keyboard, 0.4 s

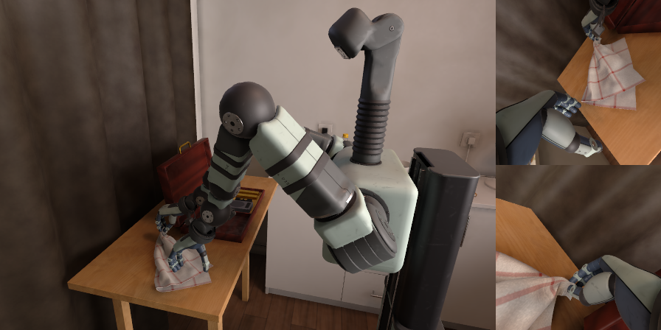R -287 580 935, -30 95 7, -93 -31 18, 0, tips 13 35 103, 18 47 105, 3 46 104, -10 42 102. L -140 528 672, 10 99 -2, 94 -10 -33, 64, tips 12 -1 105, 18 -77 105, 4 -77 105, -11 -78 102. Base. Camera 637, 0 34 94, 100 -1 0

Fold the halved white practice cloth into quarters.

R> a24 f25 w9 i1 j3 L> x1
